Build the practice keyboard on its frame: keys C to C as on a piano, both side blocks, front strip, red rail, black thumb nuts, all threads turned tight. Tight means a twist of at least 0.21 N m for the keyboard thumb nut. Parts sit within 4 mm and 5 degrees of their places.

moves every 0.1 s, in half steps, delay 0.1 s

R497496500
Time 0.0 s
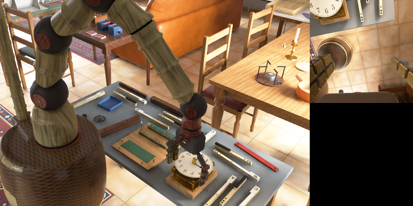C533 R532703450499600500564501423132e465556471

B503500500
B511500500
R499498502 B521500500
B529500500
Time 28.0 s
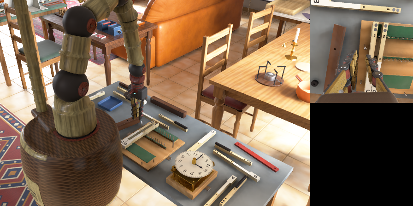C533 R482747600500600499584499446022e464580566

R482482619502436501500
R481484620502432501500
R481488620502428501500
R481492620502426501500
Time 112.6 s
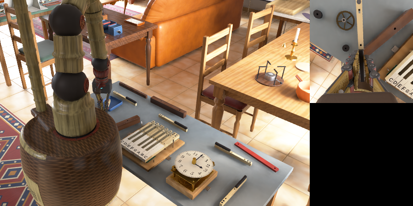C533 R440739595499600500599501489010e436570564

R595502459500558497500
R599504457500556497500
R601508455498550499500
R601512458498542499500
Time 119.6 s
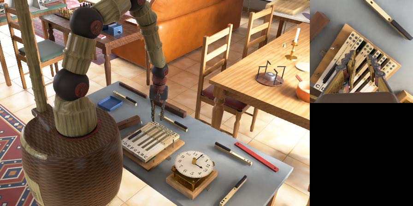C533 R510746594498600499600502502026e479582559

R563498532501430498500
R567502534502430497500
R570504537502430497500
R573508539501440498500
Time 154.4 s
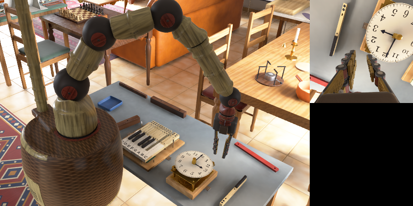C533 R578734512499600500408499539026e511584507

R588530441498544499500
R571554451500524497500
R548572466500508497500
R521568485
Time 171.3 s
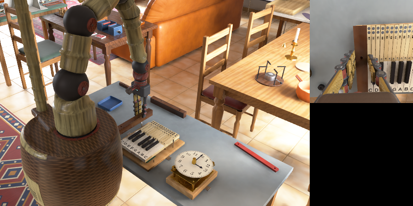C533 R486743598500600500574500433029e466576564

hold
R501498498
R501500498
R501502498
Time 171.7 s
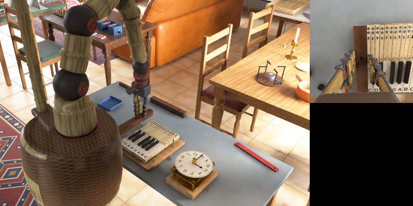C533 R487743598500600500574500433029e466577564

R501504498
R501506498
R500506497
R500506497
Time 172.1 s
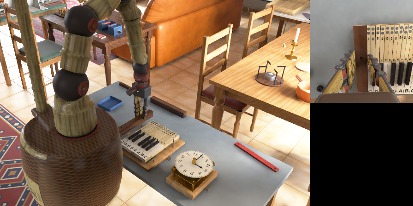C533 R487745598500600499574500433029e467578565

R500508497
R500508497
R500506497
R500506497
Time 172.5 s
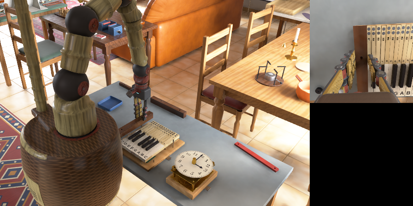C533 R487748598500600500574500433029e467580566

R500506497
R500508497
R500496497
hold
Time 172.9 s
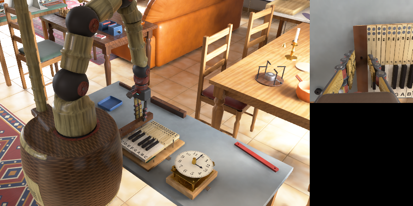C533 R487749598500600500574500433029e468581567

hold
hold
hold
hold
hold
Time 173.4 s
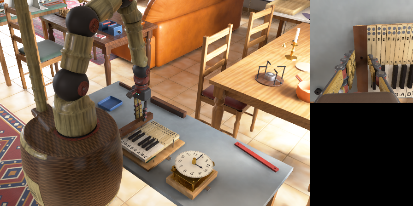C533 R487749598500600500574500433029e468581567

R497496498
R496498499
R496498495
R499496494
R502496494
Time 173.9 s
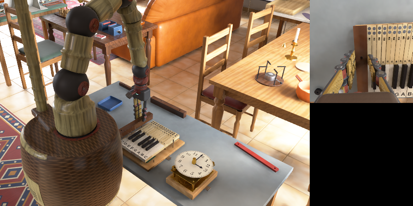C533 R486749598500600500574500433029e468581567

R504496495497502500500
R504496498
hold
R503496500
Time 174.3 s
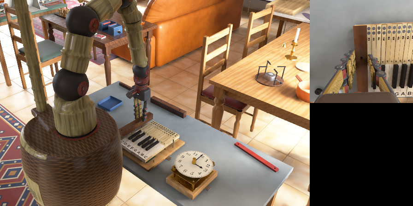C533 R487749598500600499574500432029e468581567

R502496501
R499496502
R497498500
R498502499
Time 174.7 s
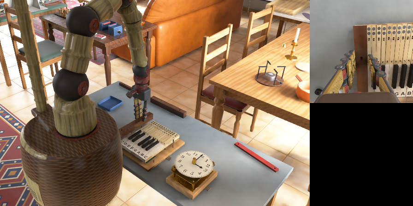C533 R487749598500600498574499432029e468581568

R501504496
R501506496
R501506496
R500508497
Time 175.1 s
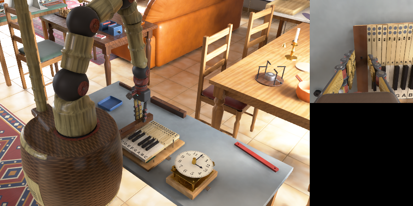C533 R487751598500600499574499432029e468582568

R500508497500498500500
R500508497
R500506497
R500506497
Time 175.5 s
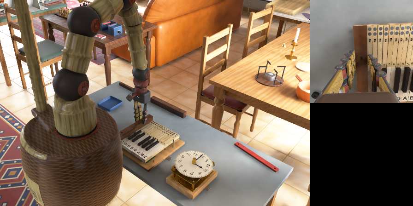C533 R487753598500600499574499433029e469584569

R500508497
R500508497
R500506497
R500506497
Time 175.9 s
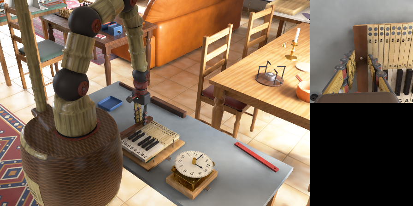C533 R487756598500600499574499433029e469587570

R500506497
R500508497
R500506497
R500502497
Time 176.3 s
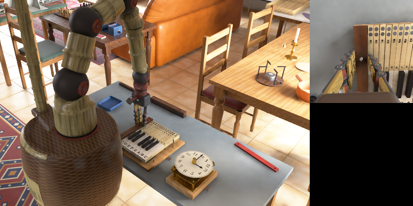C533 R487758598500600499574499433029e470588571

R500498497
hold
hold
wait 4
R501496496502500501510
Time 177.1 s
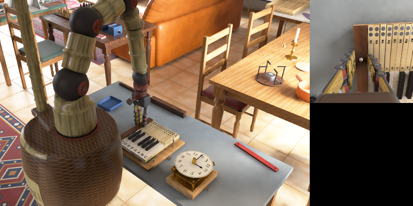C533 R487759598500600499574499433029e470589572

R501496496502500501505
R500496497500500500500
hold
R500496497
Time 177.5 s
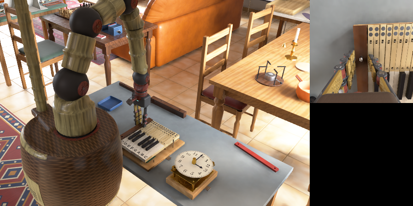C533 R487759598500600499574499433034e471589572

hold
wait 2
R500472500
R504446505
R515430534500496500500
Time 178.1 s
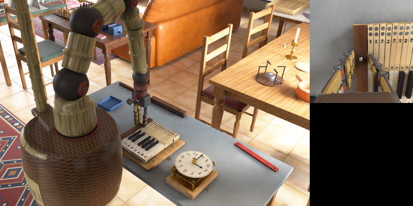C533 R487757597500600499574499433034e470588571

R526436562500488500510
R537452587500464500500
R541472595500440500500
R539484591500426500500
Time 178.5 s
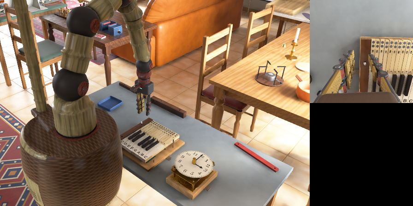C533 R492745609500600500582499442034e468581570

R535490581500424500500
R532492571501424498500
R532494568503424500500
R530496570503424500500
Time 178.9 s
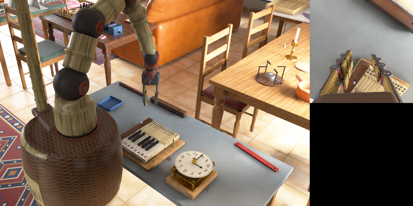C533 R499743628500600499600500493044e470587576

R531498573501424498500
R533502577501424498500
R535504583503426500500
R537510587502438501500
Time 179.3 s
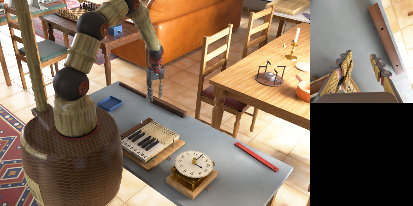C533 R506743643500600499588500547044e472595583

R538512586501452498500
R528520563501472498500
R514526535
R504516511
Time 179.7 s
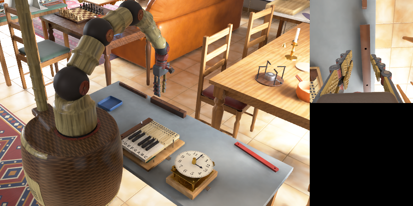C533 R514747661500600499566501575044e475609591

hold
R501494496
hold
hold
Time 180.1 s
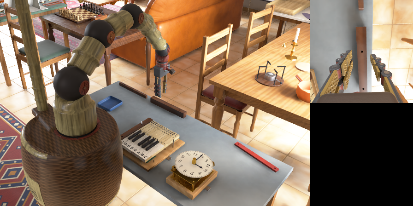C533 R514749663500600500566500575044e476611592

hold
R500514500
R501530498
R501546498
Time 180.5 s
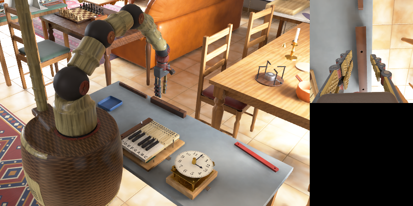C533 R514751663500600500566500575044e476612592

R503546500
R500540497
R500524497
R500510497
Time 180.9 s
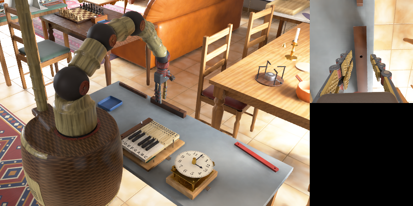C533 R515761663500600499566501575044e477621594

hold
hold
R500494497500500500460
R498496496500500500460
R500496497503500500460
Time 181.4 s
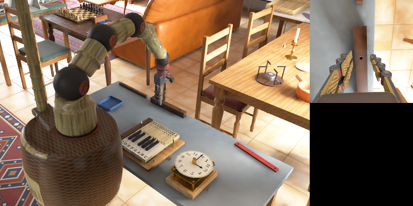C533 R515763663500600500566500575044e477622594

hold
R500494497500500500460
R498496496
hold
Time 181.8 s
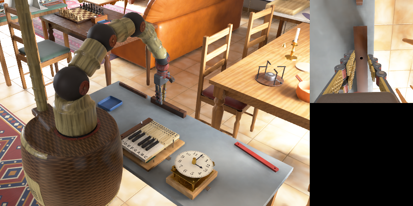C533 R515763663501600500566499575030e477622594

hold
hold
hold
hold
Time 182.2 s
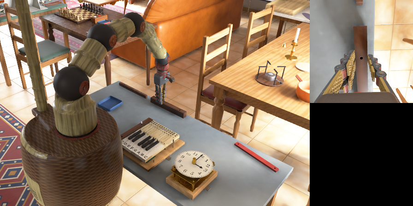C533 R515763663501600500566499575029e477622594

hold
R500474497
R500448493
R504420478
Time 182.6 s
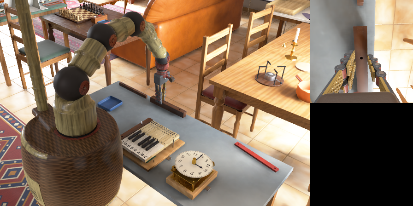C533 R515760663500600500566500575029e477621594

R506412455500502500500
R509422427500508500500
R512440407499518502500
R513458392497532500500
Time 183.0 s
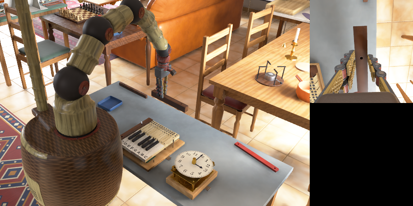C533 R516745652501600501569499573029e477604587

R515466392497544500500
R514472394497554500500
R513476395497558500500
R512480400497558500500
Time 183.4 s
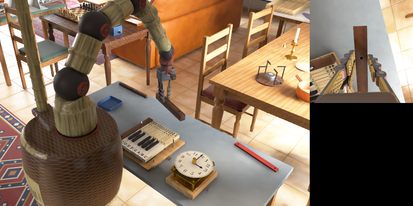C533 R519739630500600501589499546029e479590575

R511482404499558502500
R512486407499560502500
R513490408498560499500
R513494405497558500500
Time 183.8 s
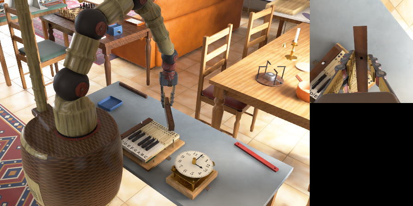C533 R522736610500600501600500504029e481582564

R511496404497558500500
R512498400497558500500
R511502394498558499500
R514504391500554500500
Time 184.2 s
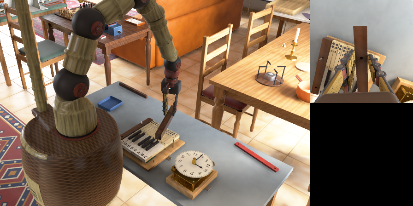C533 R524736590500600500593500462029e483578554

R513508388499548502500
R514508394497536500500
R510514403497522500500
R507520433
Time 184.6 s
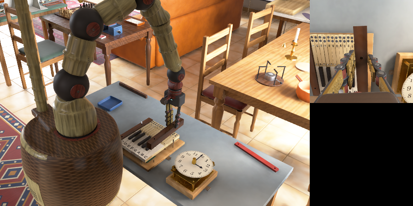C533 R527739568500600501576501435029e488576543

R503524460497502500500
R501516486
R500504497
hold
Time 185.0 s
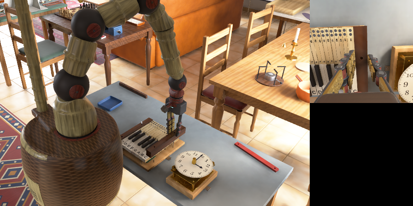C533 R528743561500600500575500433029e492578539

hold
hold
hold
R498498499
R496500499498500499500
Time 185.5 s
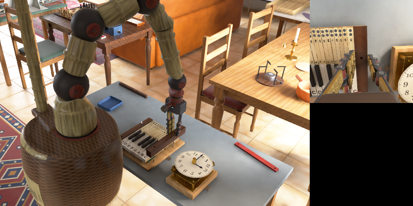C533 R528743561500600500575500433029e492578539

R494500501
R496498499
R498498499
R500502497499500502500
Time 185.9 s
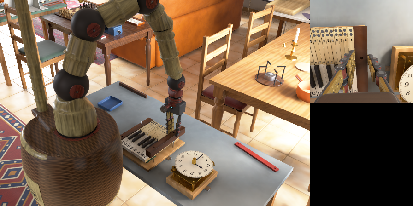C533 R528744561501600499575499433029e491578540

R498506499
R498508499
R498508499
R500506497
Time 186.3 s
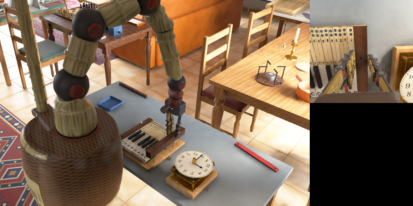C533 R528746561500600498575499433029e492580541

R500506497
R498506499
R498508499
R498508499
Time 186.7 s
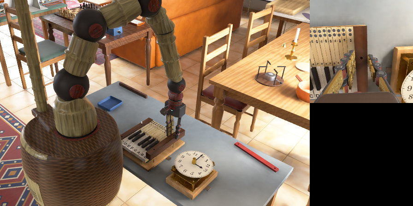C533 R528748561500600499575499433029e494581541

R497508498
R497506498
R498506499
R500506497
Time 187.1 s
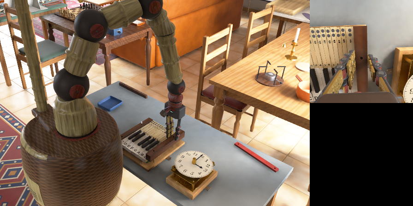C533 R528750561500600499575499433029e495583542

R500508497
R498508499
R498506499
R498506499
